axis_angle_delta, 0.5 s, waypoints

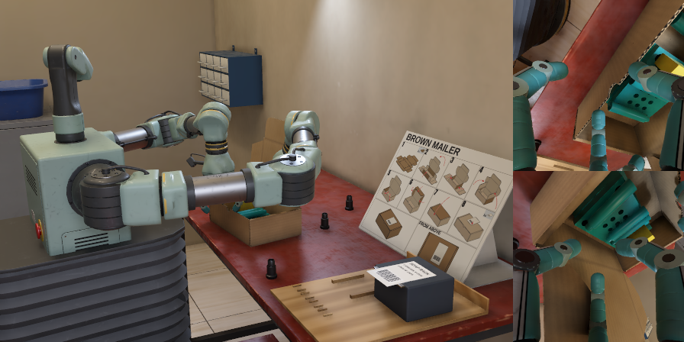R 559 26 117, 0 52 -86, -32 81 49, 44, tips 0 -30 147, 26 15 147, -27 14 146. L 420 101 87, 4 -1 -100, 48 88 1, 73, tips 0 45 146, 39 -23 146, -38 -22 146. Base. Camera -215 -1323 604, 45 85 -26, 88 -47 -3

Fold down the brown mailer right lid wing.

right position: -7.6 -2.6 1.2; rotation: -0.86 -0.50 0.12 11.1; gripper: 4.7; thumb: 0.0 0.0 0.0; index: 0.1 0.1 0.0; middle: -0.1 0.1 0.1
left position: 0.9 3.9 1.8; rotation: -0.53 0.36 -0.76 3.7; gripper: 6.3; thumb: 0.0 -0.6 0.0; index: -0.8 0.5 -0.1; middle: 0.6 0.4 0.0
base: 0.0 0.0 0.0
